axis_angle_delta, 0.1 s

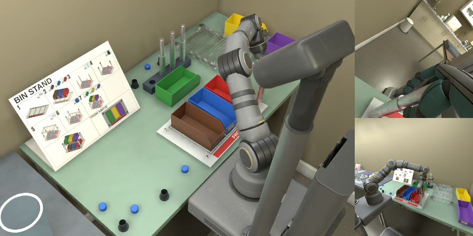R 265 -378 162, 0 -1 -100, -98 17 0, 17, tips 5 18 103, 23 45 104, 0 50 106. Base. Camera -201 671 1146, 44 -51 -74, -75 -66 1

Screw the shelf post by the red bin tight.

position: 0.0 0.0 0.2; rotation: -0.09 0.05 1.00 3.0; gripper: 4.3; thumb: 0.8 -0.9 0.1; index: -0.3 2.0 0.0; middle: 0.1 1.2 -0.1
base: 0.0 0.0 0.0
